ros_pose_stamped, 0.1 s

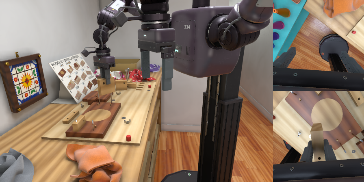R 457 -152 1033, 0 1 -100, 40 -92 -1, 24. L 414 308 1150, 0 0 -100, 0 -100 0, 110. Base. Camera 614 734 1279, -31 -89 -32, -94 34 -4
right_pose: {position: {x: 0.4570, y: -0.1520, z: 1.0329}, orientation: {x: -0.979, y: -0.204, z: 0.002, w: 0.003}}
right_gripper: {position: 0.0237}
left_pose: {position: {x: 0.4135, y: 0.3076, z: 1.1500}, orientation: {x: 1.000, y: 0.000, z: -0.001, w: 0.001}}
left_gripper: {position: 0.1100}
base: {forward: 0.0000, left: 0.0000, turn_left: 0.000}

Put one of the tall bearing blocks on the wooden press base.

right_pose: {position: {x: 0.4687, y: -0.2076, z: 1.0306}, orientation: {x: -0.946, y: -0.323, z: 0.000, w: -0.001}}
right_gripper: {position: 0.0004}
left_pose: {position: {x: 0.4133, y: 0.3071, z: 1.1499}, orientation: {x: 1.000, y: 0.000, z: 0.000, w: 0.000}}
base: {forward: 0.0000, left: -0.0001, turn_left: 0.000}
